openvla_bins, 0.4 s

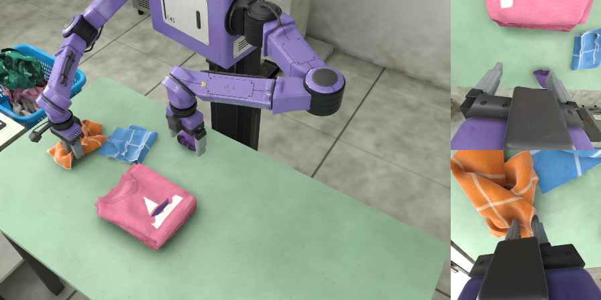R -474 2 1315, 0 65 76, 82 43 -37, 28. L -106 -25 1168, 1 65 76, -73 -51 44, 94. Base. Camera 1835, 0 -65 -76

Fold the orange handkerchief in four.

129 127 126 129 128 128 110 128 128 128 128 128 128 255 128 128 128
